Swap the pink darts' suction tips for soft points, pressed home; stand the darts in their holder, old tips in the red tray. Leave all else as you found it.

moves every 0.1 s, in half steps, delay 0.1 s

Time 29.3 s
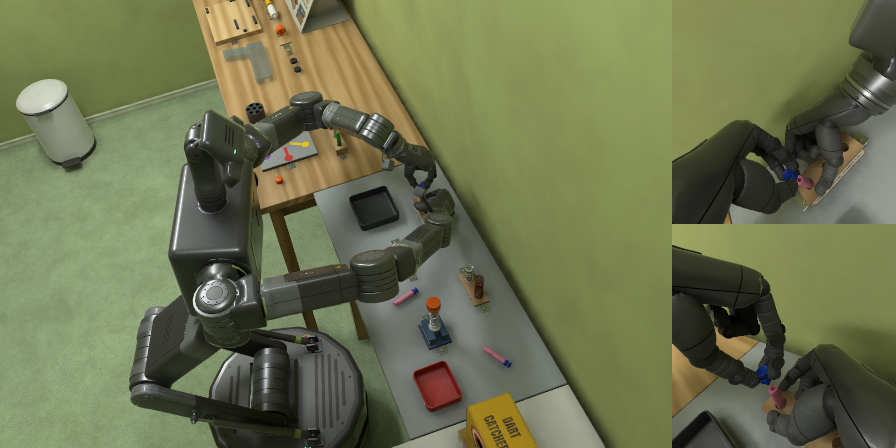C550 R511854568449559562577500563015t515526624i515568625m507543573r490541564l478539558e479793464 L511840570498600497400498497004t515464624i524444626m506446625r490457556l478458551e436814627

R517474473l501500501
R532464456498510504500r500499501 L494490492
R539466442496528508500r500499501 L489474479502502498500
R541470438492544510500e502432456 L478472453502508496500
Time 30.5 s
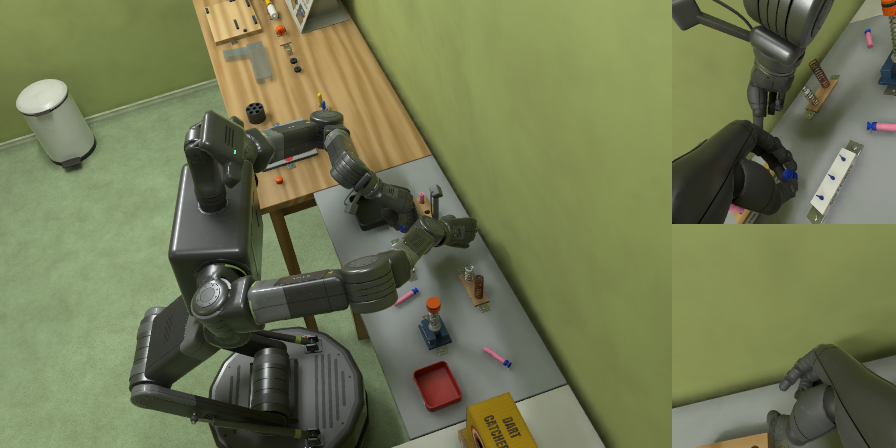C550 R532843537496566575597521487015t515526624i515568625m507543574r490540566l479539559e478770443 L495841533510599497403511523004t516464624i524444625m506446625r490457556l478458551e448821614

R523476409487558513500 L458502386501542482500
R523476409485560513500 L458502384501544480500
R520476411485560513500 L458502384501544480500
R520476411487560513500 L458502384501544478500
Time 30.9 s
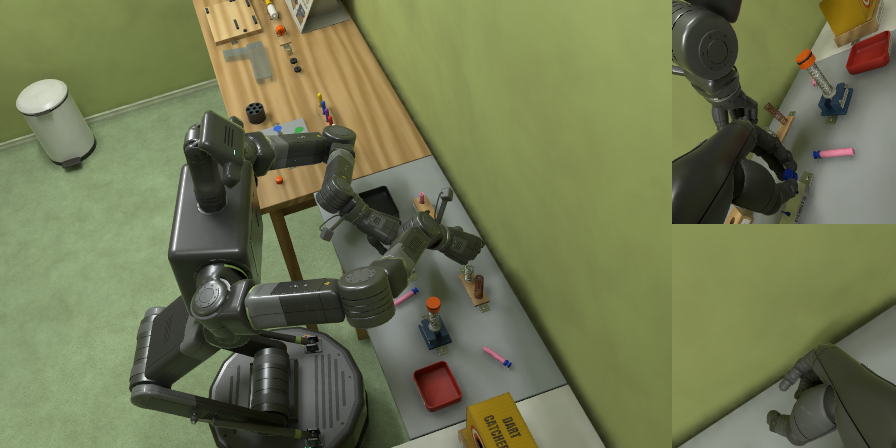C550 R537839519518572567582527449015t515526624i515568625m507543574r490540566l479539559e477768435 L487842510522597494415522548004t516464624i524444625m506446625r490457556l478458551e455826601

R520476411487560513500 L462502386501544478500e531510431
R518474411487562513500 L468504384501542480500e530506429
R516474411485562513500 L476504383501538482500t501490497i498508497m500503499e528504423
R516474413485560511500 L490506381501532486500e524504417
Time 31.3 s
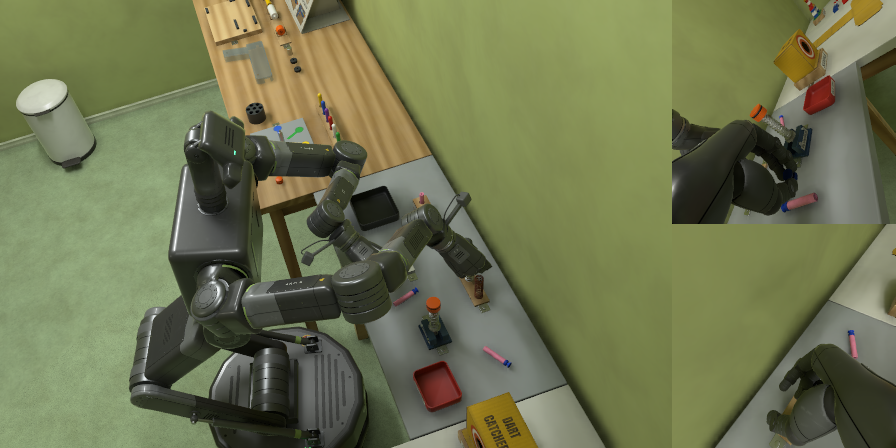C550 R541835501534580550552528419015t515526624i515568625m507543574r490540566l479539559e475763434 L481843487532594487436531570004t516464624i524444625m506446625r490457556l478458551e461829587

R514476413487560511500 L504508382499526488500e522500413
R514476415487560513500 L520510385498518492500e518496413
R512474414487560513500e503504514 L534510388498512494500
R508476418485560513500e507518512 L545510390500508496500
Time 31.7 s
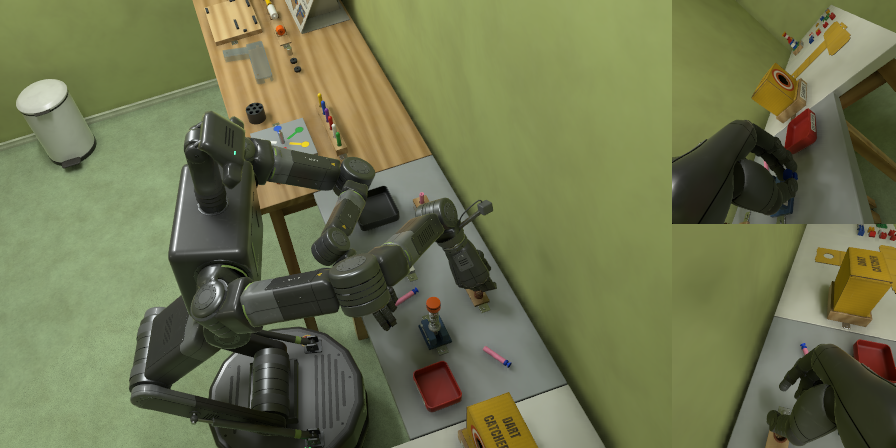C550 R544831483542587527514523404015t515526624i515568625m507543574r490540566l479539559e474760436 L483845464536591482450535579004t516464624i524444625m506447625r490457556l478458551e466829570

R502480424487560513500e511522519 L555510395e516470415
R497480430487560513500 L569508403498502498500e524440425
R493482436485560513500 L582508416498502500500e525430433
R491482439485560513500 L594504429e513444437
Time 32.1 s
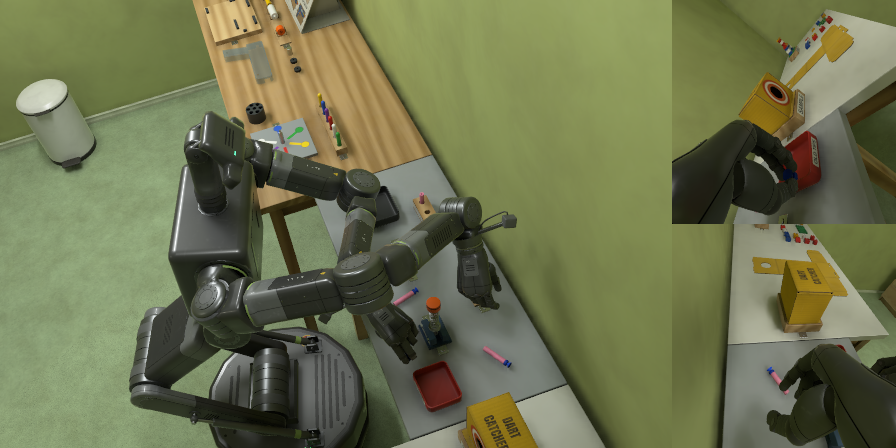C550 R545828467540592503473515405015t515526624i515568625m507543574r490540566l479539559e476762440 L494847444537591482454535581004t516464624i524444625m506447625r490457556l478458551e469823553

R489484445487560513500 L597504439e501464436
R486484449487556511500 L584508454e495480446
R486486459490546509500 L555522473e492498464
R489490473492532508500 L529524489e493508482
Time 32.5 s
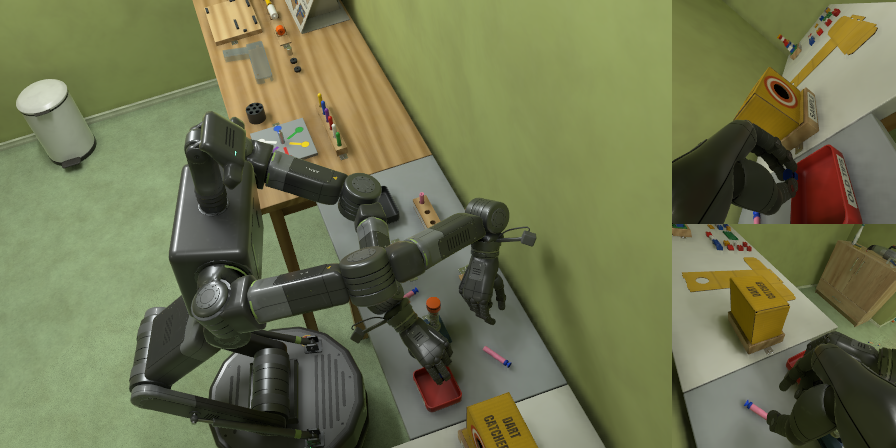C550 R543825455528594481438503422015t515526624i515568625m507543574r490540566l479539559e478767447 L511849432537591481454535582004t516464624i524444625m506447625r490457556l478458551e471814541

Le494508496
L504502504
R496496502
hold
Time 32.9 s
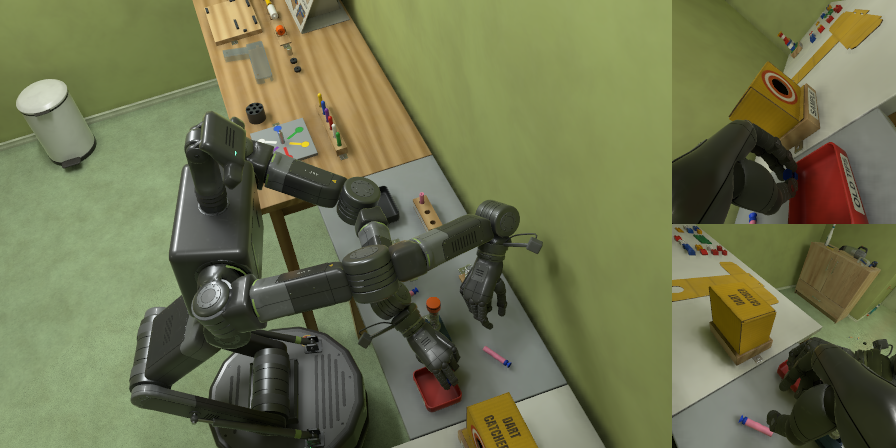C550 R542824452524594476430500428015t515526624i515568625m507543574r490540566l479539559e479771450 L513852431537591481454536581004t516464624i524444625m506447625r490457556l478458551e469815538

hold
hold
hold
L498498504
R498498504 L498496506
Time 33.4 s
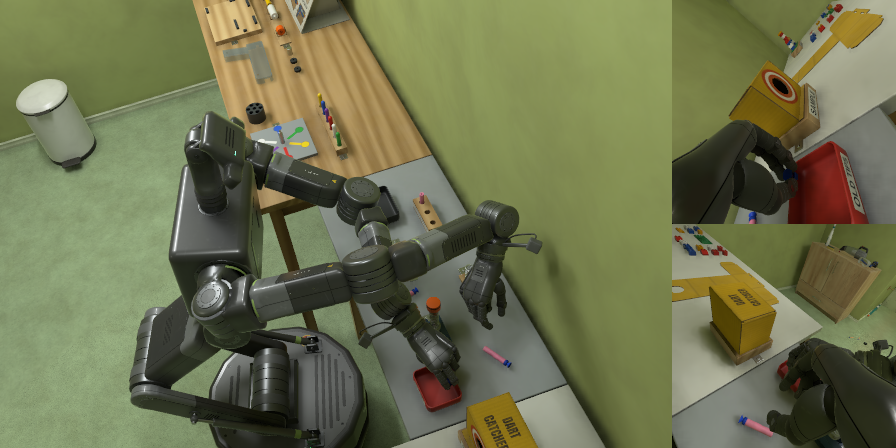C550 R542824452524594476430500428015t515526624i515568625m507543574r490540566l479539559e479770450 L513852431537591481454536581004t516464624i524444625m506447625r490457556l478458551e469815538

hold
R498498504
hold
L498498502
L498500502
L496512500
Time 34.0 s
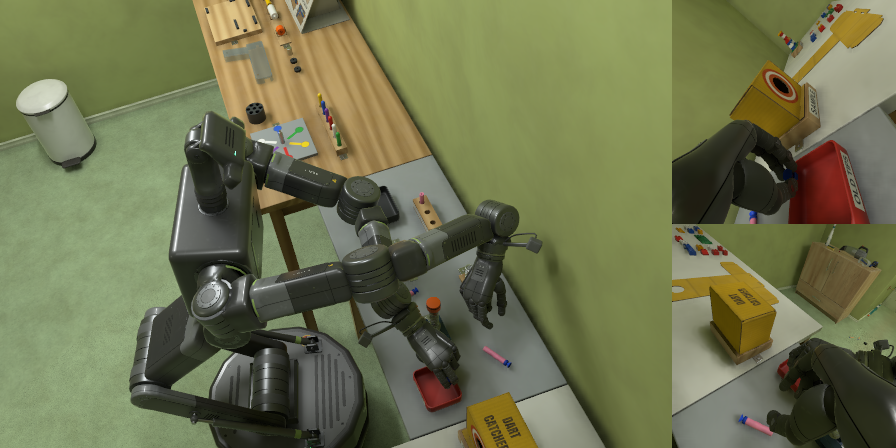C550 R542824453524594476430500428015t515526624i515568625m507543574r490540566l479539559e479771451 L513852432537591481454536581004t516464624i524444625m506447625r490457556l478458551e470815539

L492526498
L490532498
L492528498t502492498i498507498m500502499
L494518498t501497499i499503499m500501499
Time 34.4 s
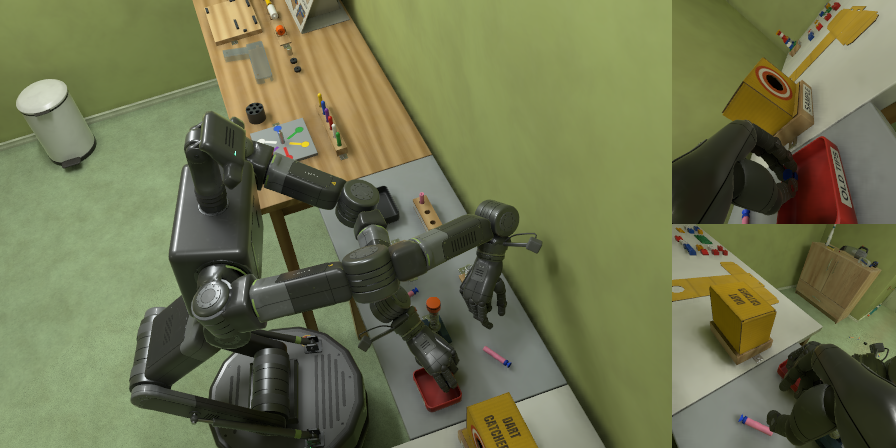C550 R542824453524594476430500428015t515526624i515568625m507543574r490540566l479539559e479771451 L512856431537591481454536581004t516464624i524444625m506447625r490457556l478458551e468818538

Lt500501500i500499500m500499500
Lt499501500m500498500
Lt499502500i500498500m500497501
Lt500502500i500498500m500497501
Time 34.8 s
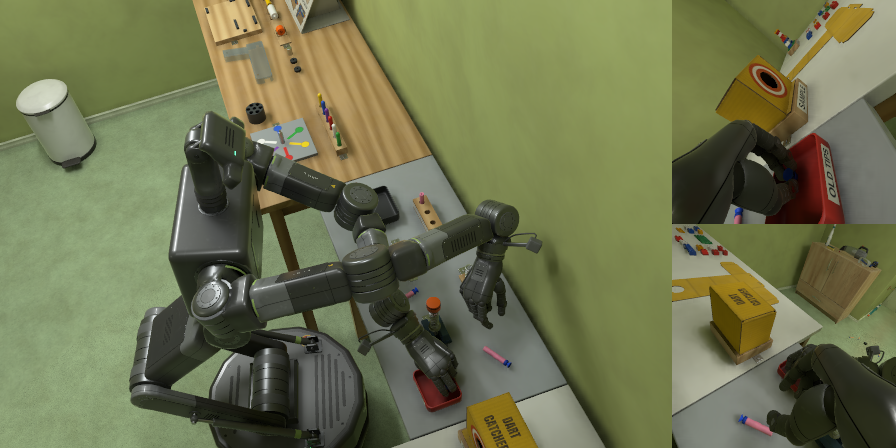C550 R542824453524594476430500428015t515526624i515568625m507543574r490540566l479539559e479771451 L512859431537591481454536581007t516466624i524442626m506446625r490457556l478458551e468820538

Lt500505500i500494500m500493500r500500501l500500501
Lt500506500i500494499m500490499r500500503l501502503
Lt500504500m500492499r500501504l501503504
Li499498500m500496500r500502507l500501503
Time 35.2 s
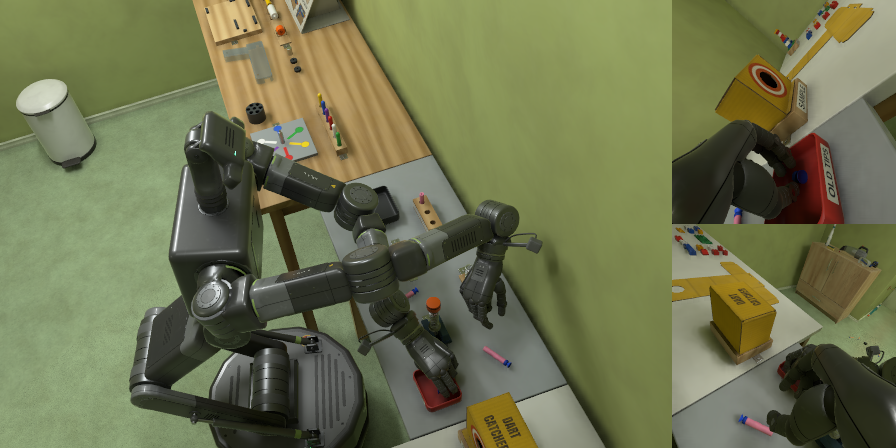C550 R542824453524594476430500428015t515526624i515568625m507543574r490540566l479539559e479771451 L512859431537591481454536581016t515470624i524438625m506439625r490457557l478458552e468820538

L498494502t500504501i499497501m500497501r500501504l500501502
L498474504t500505501i500497501r499499503l500500502
L496450506m500498500r500500502e514474507
L477440519t500501500i500499500r500500502l501500502e517474525
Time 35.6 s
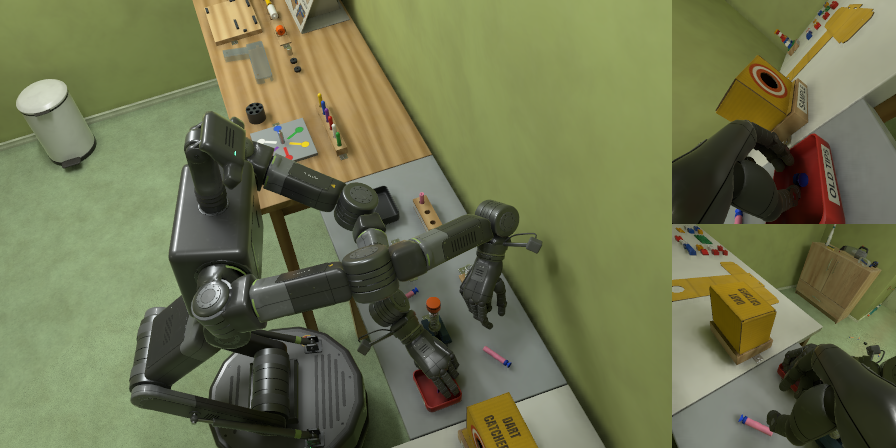C550 R542824453524594476430500428015t515526624i515568625m507543574r490540566l479539559e479771451 L512858431537591481454536581025t515474624i523434626m506434626r490459563l478460556e468819538

L454448536t500499500e516486543
L429466555r500501501l500500502e511506561
L415482566498500500500r500501501l500500502e507518568
L412488578498498504500e502522576
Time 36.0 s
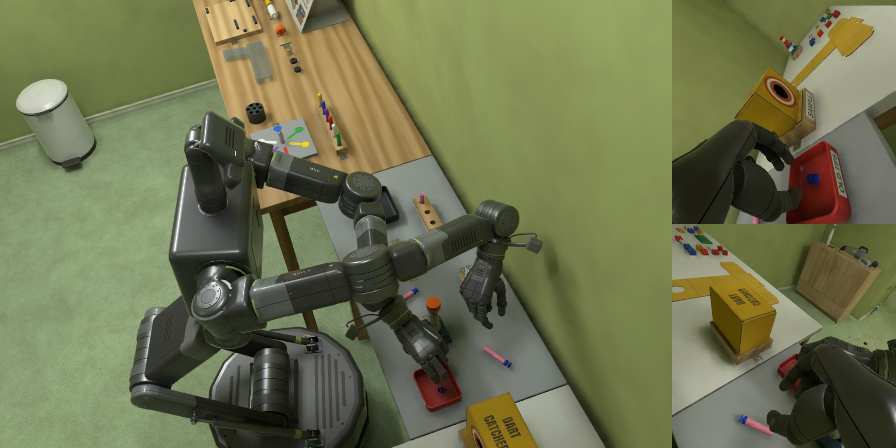C550 R542824453524594476430500428015t515526624i515568625m507543574r490540566l479539559e479771451 L504848437537591481454536581026t515474625i524433626m506433625r490459565l479461558e471816545

L418486588496498508500r500500501e500520584
L441478599491498516500e497514600
L469474611487496523500e492508618
L496468620483494529500e484498629
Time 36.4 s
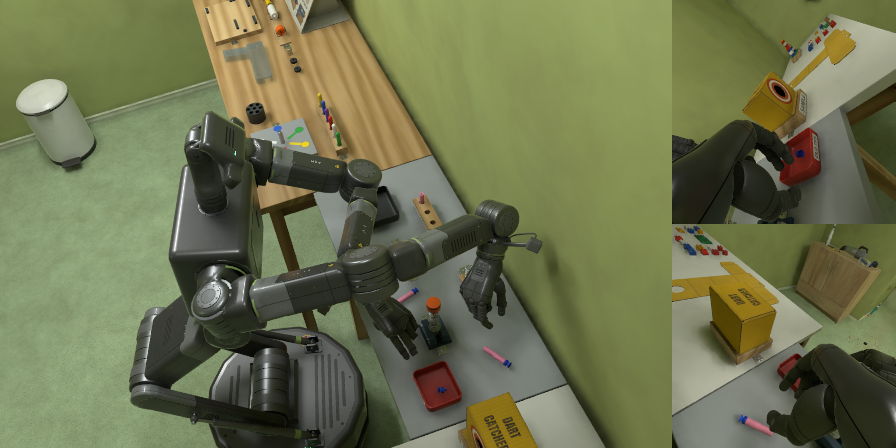C550 R542824453524594476430500428015t515526624i515568625m507543574r490540566l479539559e479771451 L489846452533592478452537579026t515474625i524433626m506433625r490460566l478461559e471820561

R498500502 L510468621480494533500e475492635
R496526502 L518466619478494533500e467484635
R494558502500502500500 L522466619478494535500
R494592502 L528468620478494537500
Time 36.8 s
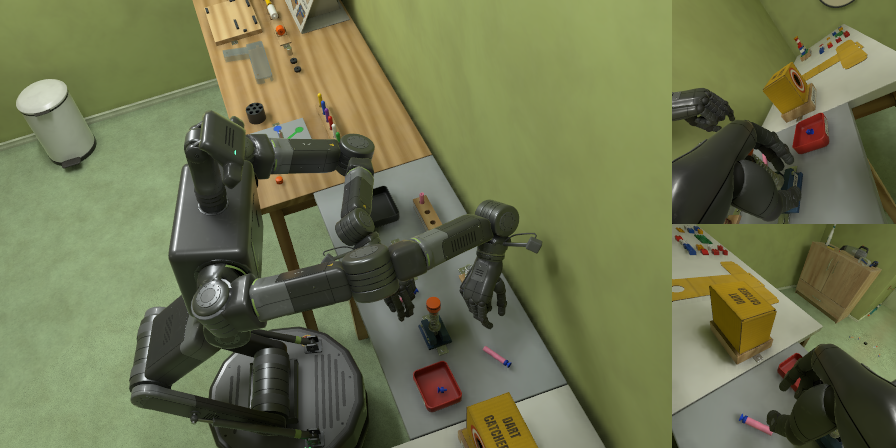C550 R542826453524594476430500428015t515526624i515568625m507543574r490540566l479539559e479771451 L490840475516593467441536573026t515474625i524433626m506433625r490459566l478461559e467819586

R494606502500502498500 L532472618476494539500
R494602502 L538476616474492539500
R496586500 L542478614472492541500
R496568500 L549480613472492545500
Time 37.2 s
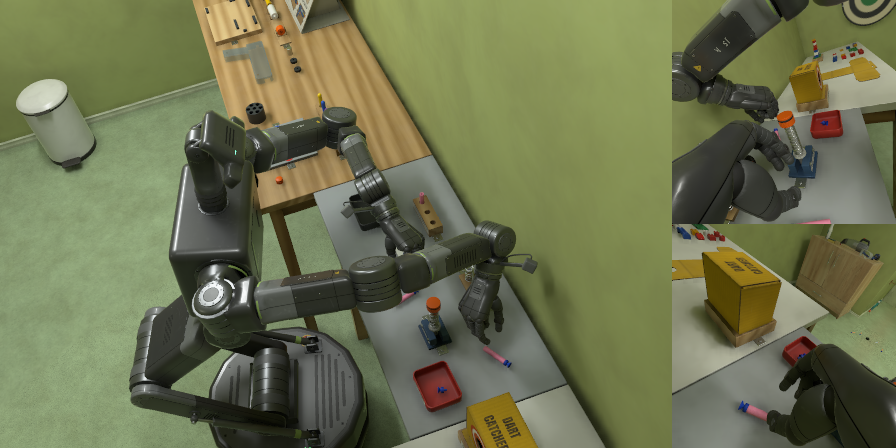C550 R541845453524594476429500429015t515526624i515568625m507543574r490540566l479539559e480781451 L495834497495588453430531565026t515474625i524433626m506433625r490459566l478461559e456814609

R498556500 L553482609472492547500
R498534498 L555484609470490547500
L555486607468492546500
L553486607468492546500
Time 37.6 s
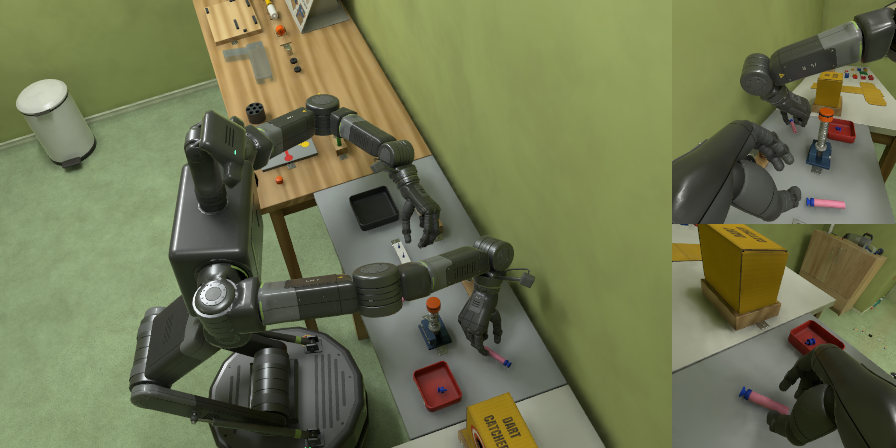C550 R541856454524594476429500429015t515526624i515568625m507543574r490540566l479539559e481789453 L505831518474573436419520555026t515474625i524433626m506433625r490459566l479461559e446813620

R496498498 L551486601470492545500
L542488584476494539500
L531492562483496529500e506502494
L517494531489498515500e506498496
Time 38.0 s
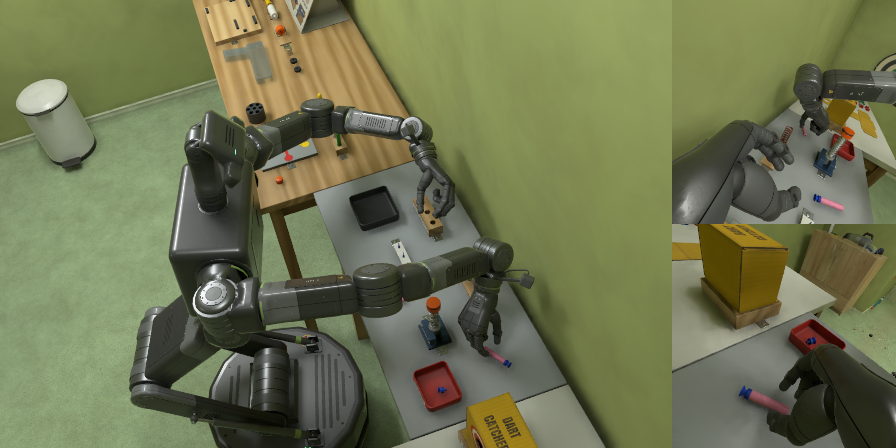C550 R541857454524594476429500429015t515526624i515568625m507543574r490540566l479539559e481789452 L515828538461549422412505548026t515474625i524433626m506433625r490459566l478461559e443817621

hold
L498498500
hold
hold
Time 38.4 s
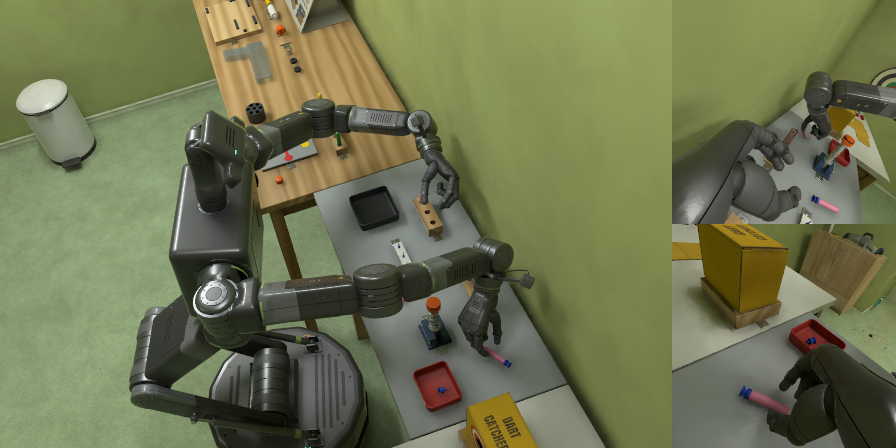C550 R541857454524594476429500429015t515526624i515568625m507543574r490540566l479539559e481789452 L517827542458542420412501547026t515474625i524433626m506433625r490459566l478461559e444816621

hold
R498498498 L498498496
R498498496 L498498494
L496498492
R498500496
hold
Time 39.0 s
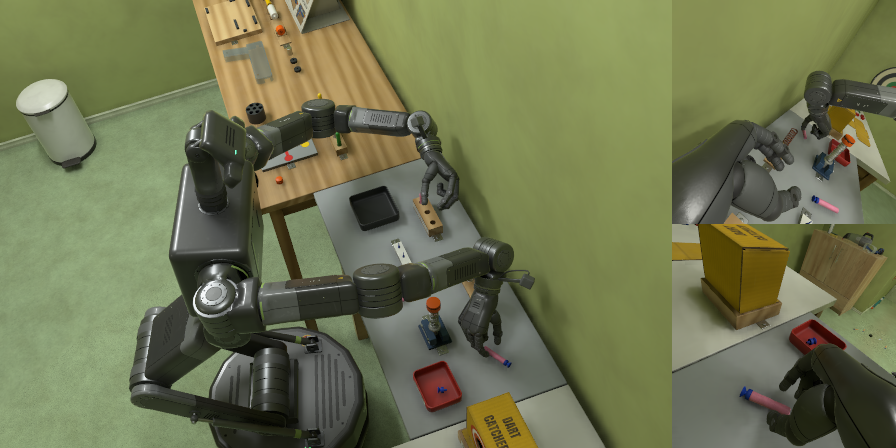C550 R541857453524594476429500429015t515526624i515568625m507543574r490540566l479539559e481789452 L517827541458542420412501547026t515474625i524433626m506433625r490459566l478461559e444816621

hold
hold
R496508498
R496518498
R496524498
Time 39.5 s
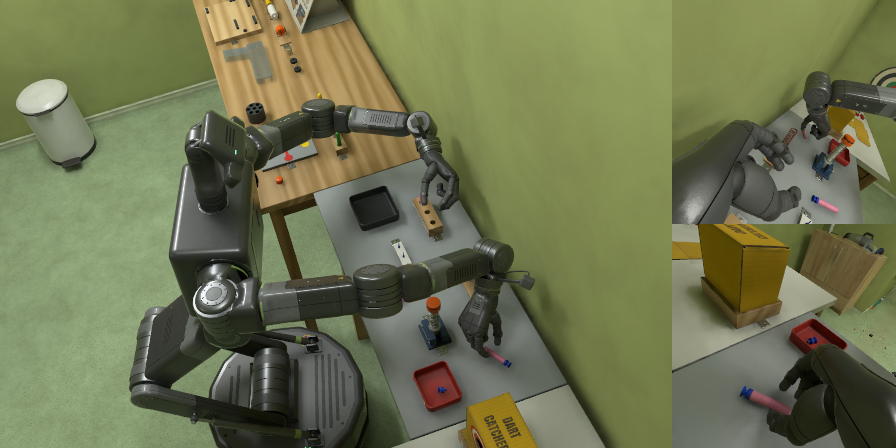C550 R541858453524594476429500429015t515526624i515568625m507543574r490540566l479539559e481789452 L517827541458542420412501547026t515474625i524433626m506433625r490459566l478461559e444816621

R498522498500498500500t500503500i500498500
R498512498t500505500i500496500
R496504498i500496500
Rt499504500i500495500
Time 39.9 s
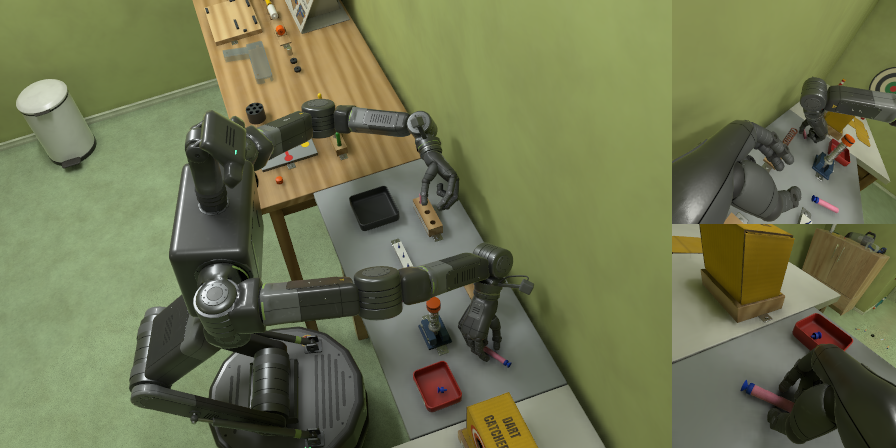C550 R541862453524594476430500429011t516529624i515566625m507543574r490540566l479539559e481792453 L517827541458542420412501547026t515474625i524433626m506433625r490459566l478461559e444816621

Rt499504500i500495500
Rt499504500i500495500
Rt500504500i501495500
Rt500505500i501495500
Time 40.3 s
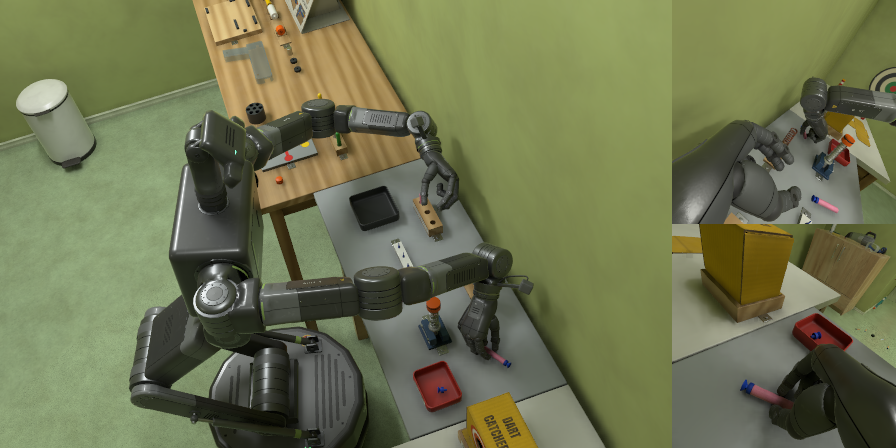C550 R541862453524594476430500428004t515533625i516560625m507543574r490540566l479539559e481792453 L517827541458542420412501547026t515474625i524433626m506433625r490459566l478461559e444816621

Rt500505500i500498500
Rt500504499i500496499r500500499
Rt500507497i501492497m500500497r500500497l500500498
hold
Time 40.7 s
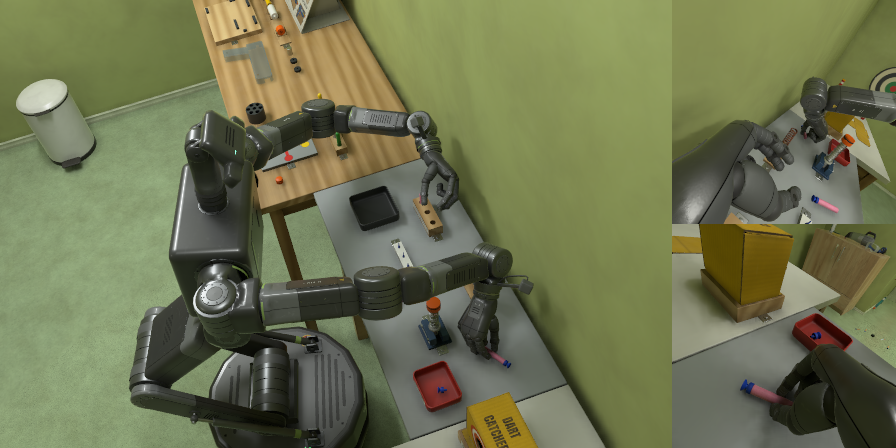C550 R541862453524594476430500428001t515535625i516559626m507543574r490540566l479539559e481792453 L517827541458542420412501547026t515474625i524433626m506433625r490459566l479461559e444816621

R498494498t500507498i501492498m500500497r500500497l500500497
R498474498t501506499i501495499m500500497r500500497 L500496498502500502500
R496448500500498498500m500500497l500500498 L502494498
R492426506500492496500t501505499r500501498l500501498
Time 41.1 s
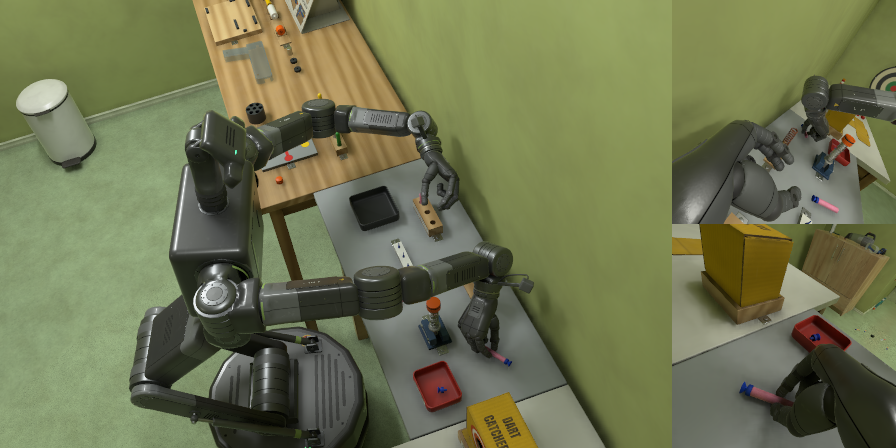C550 R541859453524594476430500428000t515536624i516557626m507544570r490540562l479539556e481791452 L517827541458542420412500547026t515474625i524433626m506433625r490459566l478461559e444816621

R487414513500484496500
R485402523502474494500 L498496500
R480392531502468492500
R476390539502462490500i501494498e478402469
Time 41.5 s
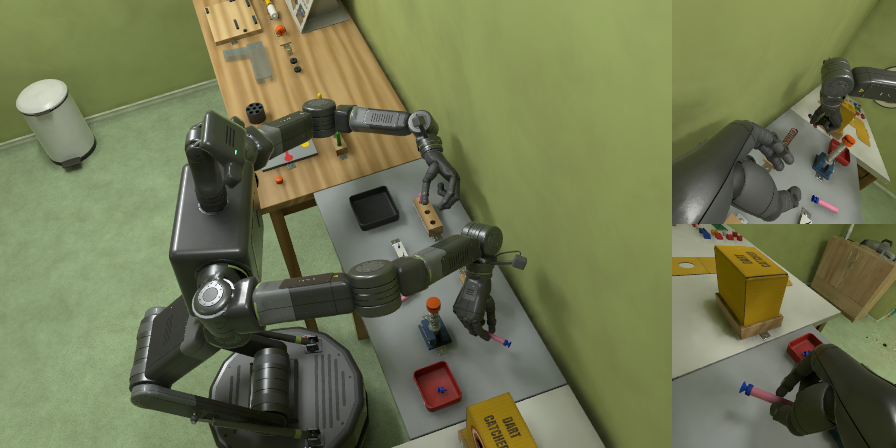C550 R539842457531593480440503420000t515536625i516558626m507544568r490541560l478540555e480778446 L517827542458542420412500547026t515474625i524433626m506433625r490459566l478461559e444816620

R472396545501458488500t501506498i501493498m500500499r500501499
R467416556503450488500t501507498i501492498m500501498l500500499
R461440568503446486500t501508498r500501498
R456466578503442486500i501492497m500501498l500500498
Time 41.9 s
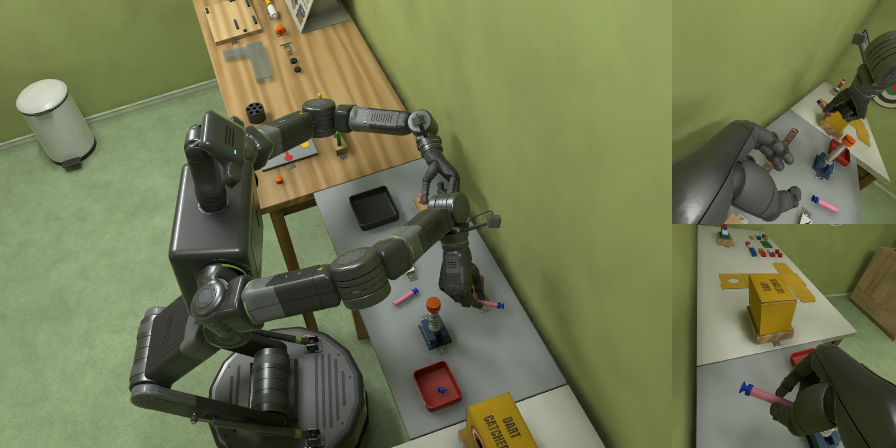C550 R534824467542590492467507406000t515536624i516557626m507544567r490542560l478541554e475760440 L517827542458542420412500547026t515474625i524433626m506433625r490459566l478461559e444816620

R456484584503442486500m500500498r499501498
R456496586503442486500
R456500588503442484500
R454500586503442484500
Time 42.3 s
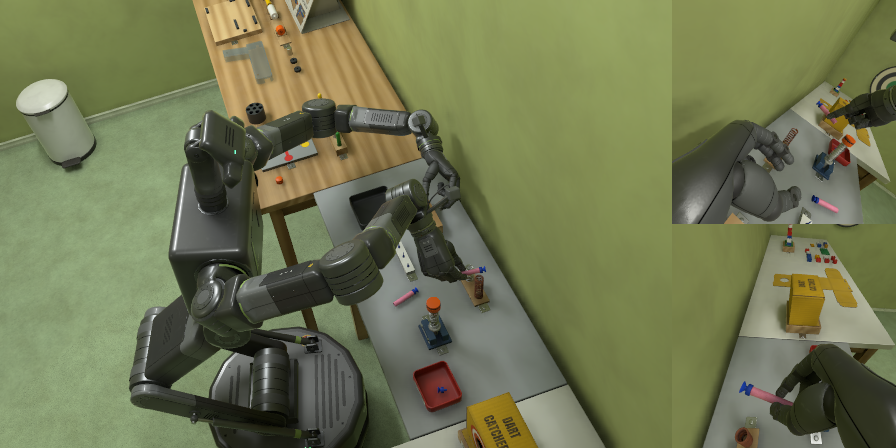C550 R526821484550586511505510401000t515536625i516556625m507545565r490542558l478541552e471752438 L517827542458542420412500547026t515474625i524433626m506433625r490459566l479461559e444816620

R454500586503442486500t501505498i501495498
R456498584503442486500i501496499m500500501r500499501l501500501e493484514
R458502584503442486500m500500502r500499502l501500502
R460510580503442484500t500505499
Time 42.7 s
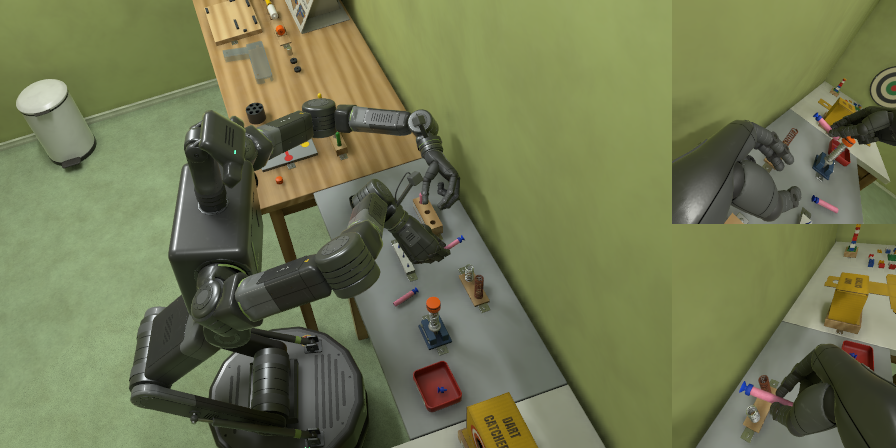C550 R518821502550580532544509411000t516536624i516557626m507544565r490542558l478540553e470749440 L517827542458542420412500547026t515474625i524433626m506433625r490459566l478461559e444816620

R464522574503442484500t500504499i500494498m500499502e514526501
R469538565503442486500e525550487
R473550557503442486500
R478548545503450488500t501506498
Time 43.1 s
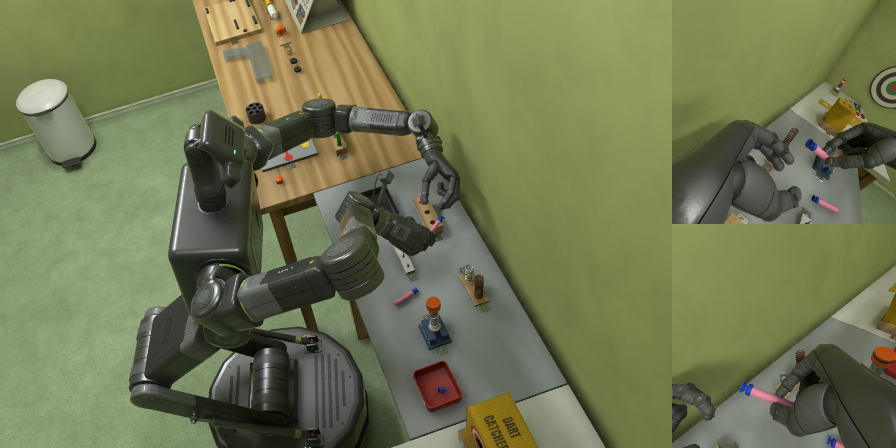C550 R511826517541575551575504434000t515536624i516557626m507543568r490542560l479540554e472753441 L517827542458542420412500547026t515474625i524433626m506433625r490459566l478461559e444816620

R480540535502460490500i501494498e516544493
R487524519502478494500t501507498i501493498m500501499l500500499e512536491
Rt501505499i501495499
Rl501500500
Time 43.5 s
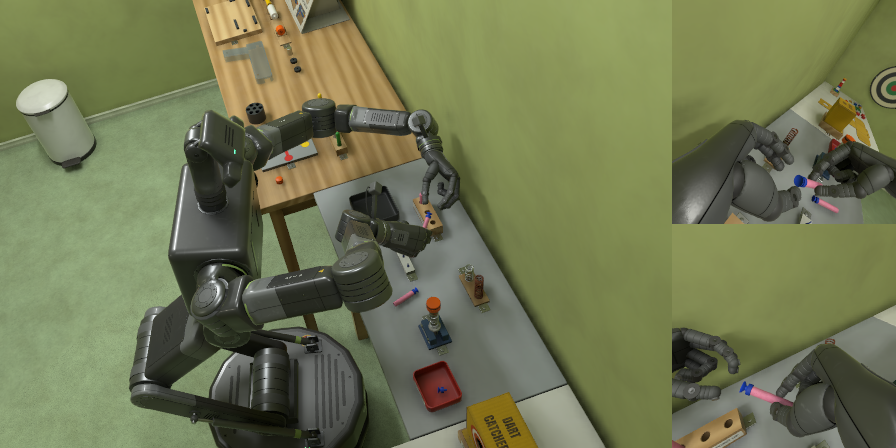C550 R508834524532573561588500453000t515536624i516557626m507544567r490542560l478540554e475761440 L517827542458542420412500547026t515474625i524433626m506433625r490459566l479461559e444816620

Rm500500501l501500501
hold
hold
L491506490496498502500
L485512483492496502500
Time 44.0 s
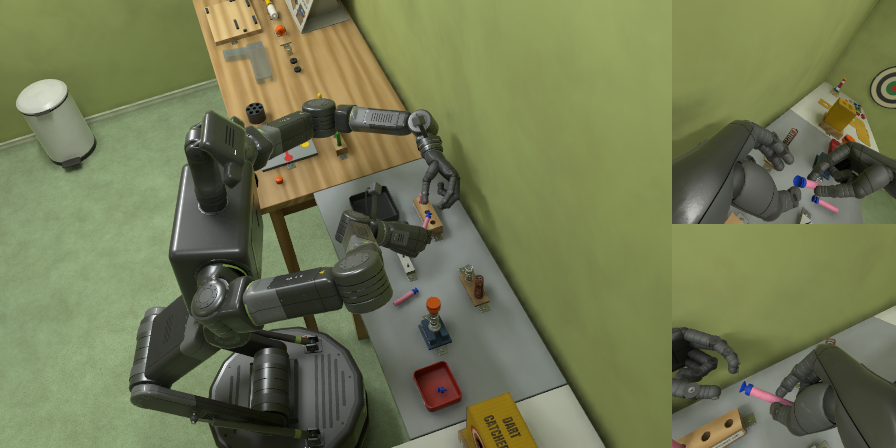C550 R508833524533572561588500453000t516536624i516557626m507544568r490542560l479540554e475762439 L517827542458542420412500547026t515474625i524433626m506433625r490459566l478461559e444816620

L481516477492496502500
L483510477
L485508477
L487506479
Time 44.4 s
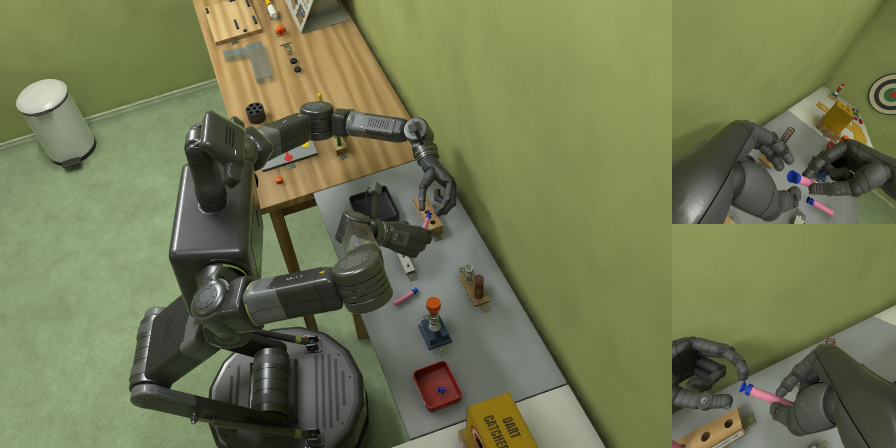C550 R508834524533572561588500453000t516536624i516557626m507544568r490542560l479540554e475762439 L515829538459538417411501545026t515474625i524433626m506433625r490459566l478461559e442819621

L493504486
hold
L498498496
L498498498500500500500t500496500i500504500m500503500
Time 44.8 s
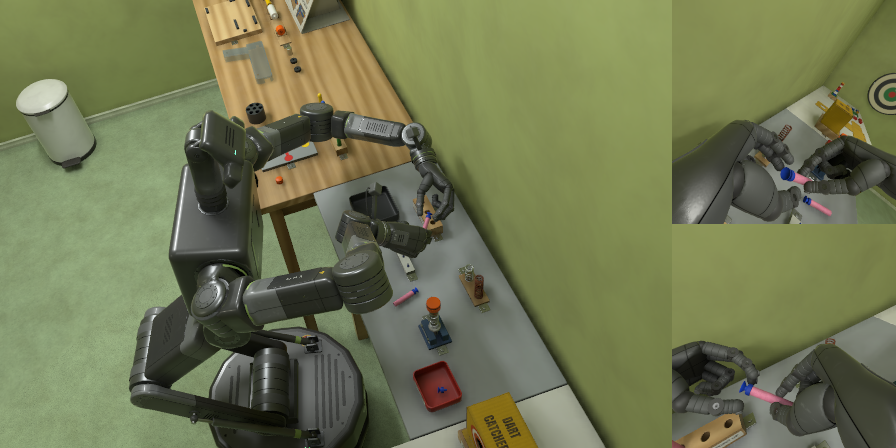C550 R508834524533572561588500453000t516536624i516557626m507544568r490542560l479540554e475762439 L513830536459538417411501545026t515474625i524433626m506433625r490459566l478461559e442820621

Lt500494500i500506500m500505500
Li500506500
Lt500495500i500507500m500505500
Lt500495500i500507500m500505500
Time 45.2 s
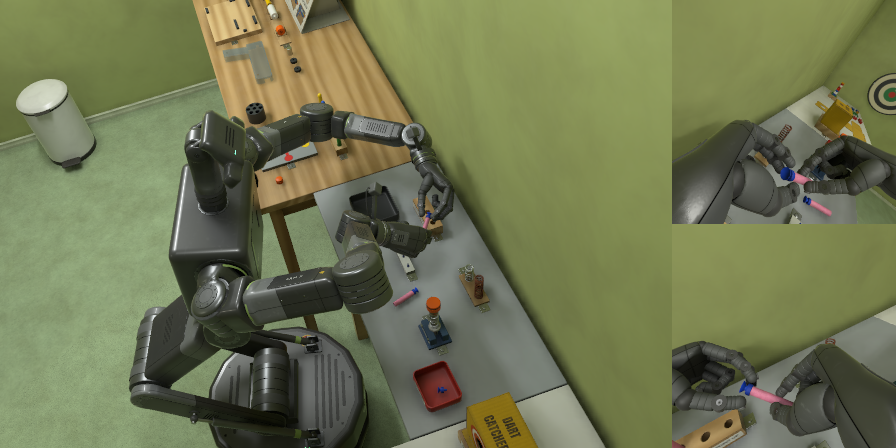C550 R508834524533572561588500453000t516536624i516557626m507544568r490542560l479540554e475762439 L513830536459538417411501545016t515469625i524439626m506437625r490459566l478461559e442820621

Lt500495500i500507500m500505500
Lt500495500i500507499m500505500
Lt500498499i500503499m500501499
Lt500493497i499503498m500502498r500500499
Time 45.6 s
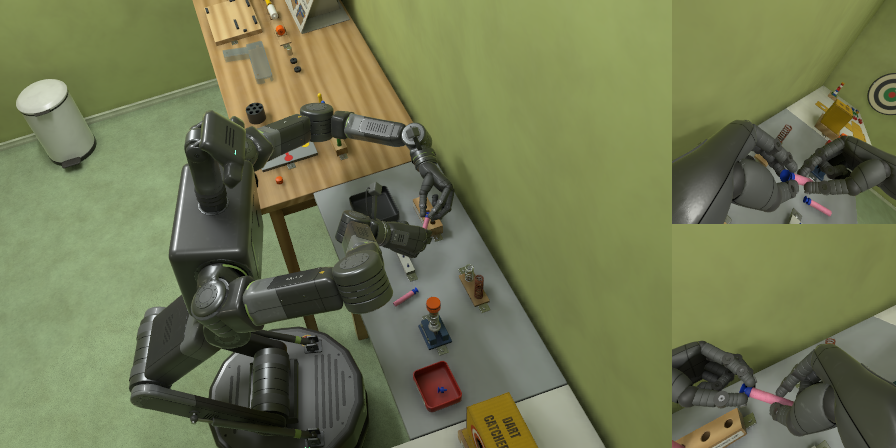C550 R508834524533572561588500453000t515536625i516558626m507544568r490542560l479540554e475762439 L513830536459538417411501545007t515466625i524445626m506442626r490459566l478461559e442820621

Lt501489496i499504498m500504498r500500497l500500497
Lt501487496i499505498m500505498l501500497
Lt501489497m500506498r500500497
Lr500500497l501499498
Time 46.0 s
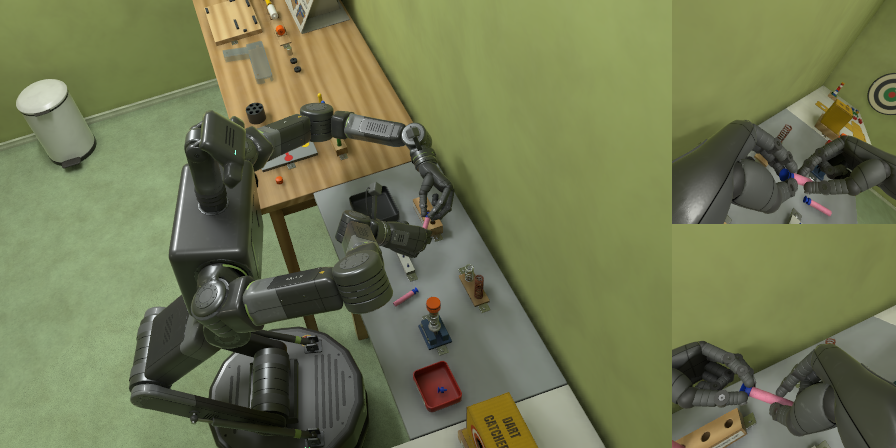C550 R508834524533572561588500453000t516536625i516558626m507544568r490542560l479540554e475762439 L513830536459538417411501545005t515463624i524446625m506441625r490460563l479461557e442820621

Li498505498m499507497l501500498
Lr500500497l500500498
Lr500500497l500500498
Rt500502499i500497499
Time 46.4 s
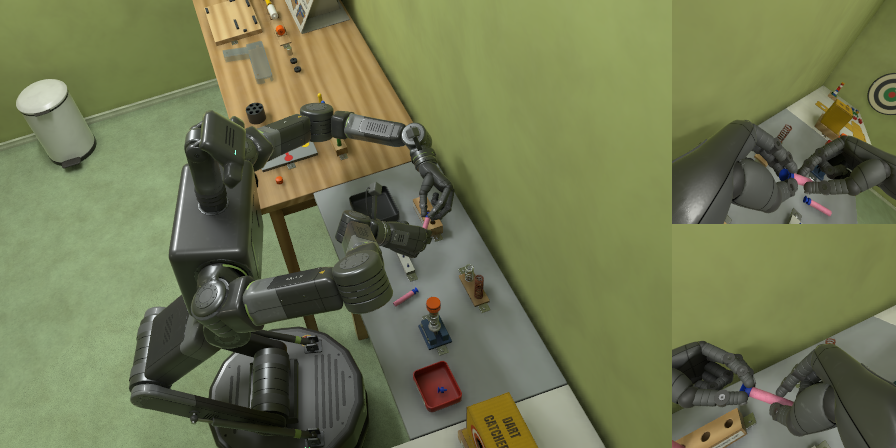C550 R508834524533572561588500453000t516536625i516558626m507544568r490542560l479540554e475762439 L513830536459538417411501545005t515464624i524446625m506442625r490460560l479460554e442820621

Rt499500500i500499500 Lm500506497r500499497l500499498
Rt500499500i500501500
Rt500499500i500502500
Rt500498500i500502500 Lr499499499l500499499
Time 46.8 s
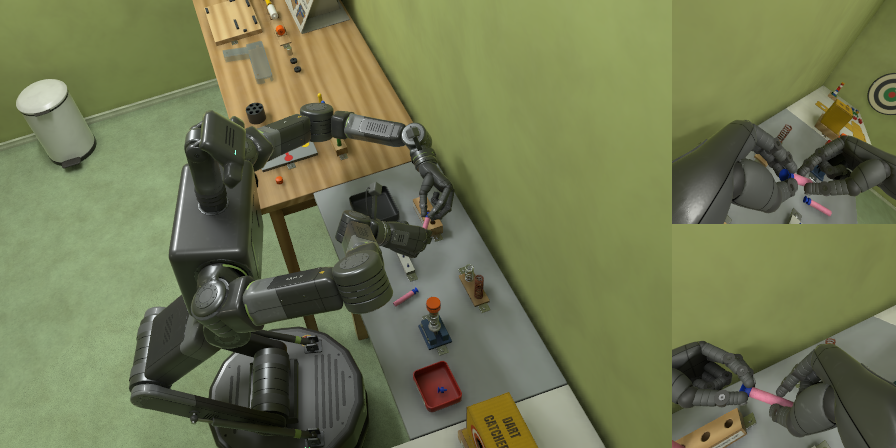C550 R508834524533572561588500453003t515534625i516559626m507544568r490542560l479540554e475762439 L513830536459538417411501545005t515464624i524446625m506442625r490459557l479459552e442820621

Rt501497500i500503500
Rt500492500i499508500m500500502r500500502l500500502
Rt500494500i499507499m500499504r500498503 Lr500499499
Ri499504499r500499505l500500503
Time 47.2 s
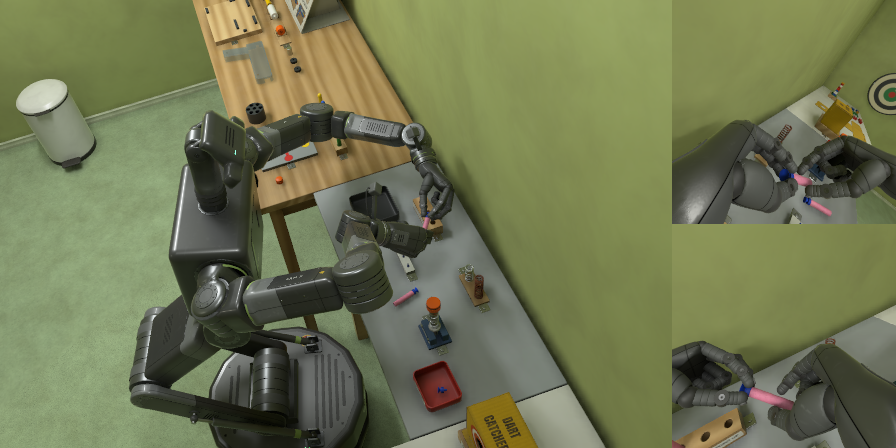C550 R508834524533572561588500453010t516529625i516564626m507544569r490542561l478540555e475762439 L513830536459538417411501545005t515464624i524446625m506442625r490458557l478458551e442820621

Rm499499503r500499503
Rm499500502l500500502
Rm499500502r500500502
hold
Rl501499501
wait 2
L498498504508500496500
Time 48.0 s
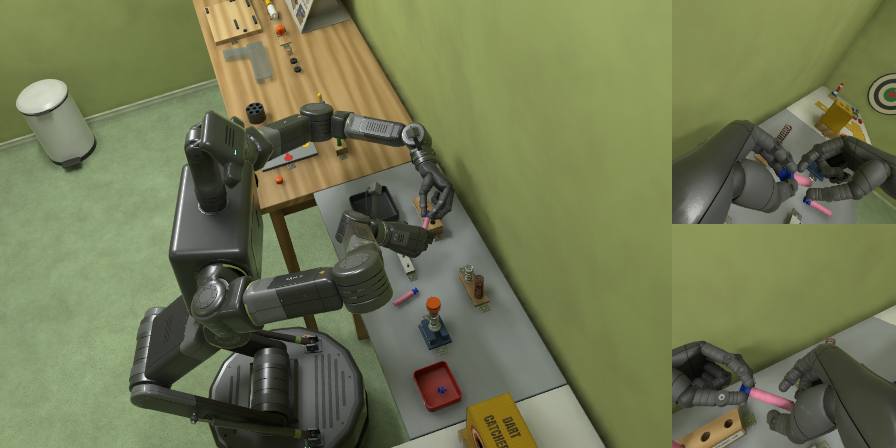C550 R508834524533572561588500453013t515527625i515567625m506543574r490540566l479539559e475762439 L513830536459538417411501545005t515464624i524446625m506442625r490457556l478458551e442820621

L497496516525500487500
L497494528541500480500
L496492536549500474500
R494488492500498500500 L494494538553502473500
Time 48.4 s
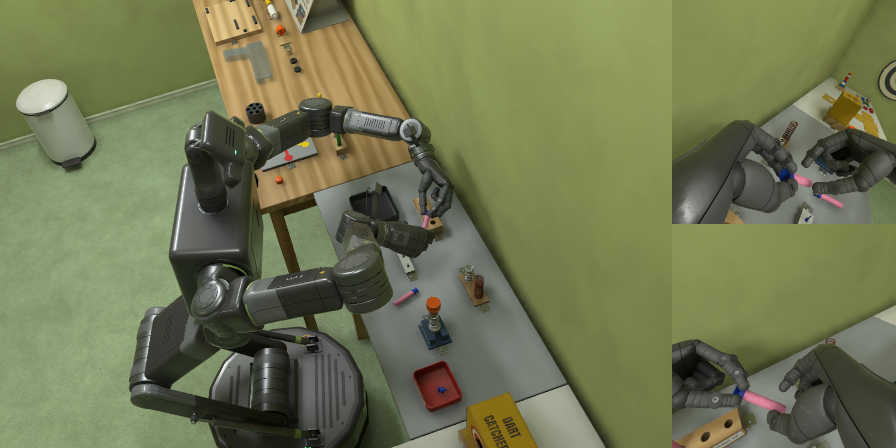C550 R508834524533572561588500453013t515527625i515567625m506543574r490540566l479539559e475762439 L513831539462552423411501545005t515464624i524446625m506442625r490457556l478458551e441815623

R487472477502496500500 L496494538553502473500e495444520
R491472484504486498500 L496494536553502473500
R501490512508468498500 L494494534553502473500
R516514549510454498500 L494498534555502473500
